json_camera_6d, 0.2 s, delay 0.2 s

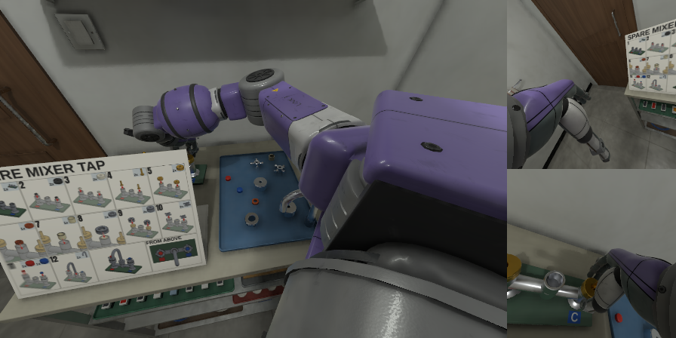R -245 -38 627, 0 73 68, 26 -66 71, 45, tips 15 17 124, 24 77 125, 7 77 126, -10 40 66. L -424 237 -15, 0 73 68, 86 34 -37, 96, tips 15 12 123, 21 -106 124, 4 -106 125, -13 -107 122. Base. Head -59 43. Camera 484, 0 -74 -68
{"right": {"position": [-0.245, -0.038, 0.627], "rotation": [-0.966, -0.177, 0.191, 0.260, -0.657, 0.707], "gripper": 0.045, "thumb": [0.015, 0.017, 0.124], "index": [0.024, 0.077, 0.125], "middle": [0.007, 0.077, 0.126], "ring": [-0.010, 0.040, 0.066]}, "left": {"position": [-0.424, 0.237, -0.015], "rotation": [0.508, -0.585, 0.632, 0.862, 0.344, -0.373], "gripper": 0.096, "thumb": [0.015, 0.012, 0.123], "index": [0.021, -0.106, 0.124], "middle": [0.004, -0.106, 0.125], "ring": [-0.013, -0.107, 0.122]}, "base": [0.000, 0.000, 0.000], "head": [-1.038, 0.742]}

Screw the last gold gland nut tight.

{"right": {"position": [-0.244, -0.037, 0.627], "rotation": [-0.776, 0.430, -0.460, -0.630, -0.525, 0.572], "gripper": 0.045, "thumb": [0.016, 0.017, 0.124], "index": [0.023, 0.078, 0.125], "middle": [0.007, 0.077, 0.125], "ring": [-0.010, 0.040, 0.066]}, "left": {"position": [-0.424, 0.237, -0.015], "rotation": [0.507, -0.585, 0.633, 0.862, 0.344, -0.373], "gripper": 0.096, "thumb": [0.015, 0.012, 0.123], "index": [0.021, -0.106, 0.124], "middle": [0.004, -0.106, 0.125], "ring": [-0.013, -0.107, 0.122]}, "base": [0.000, 0.000, 0.000], "head": [-1.037, 0.742]}
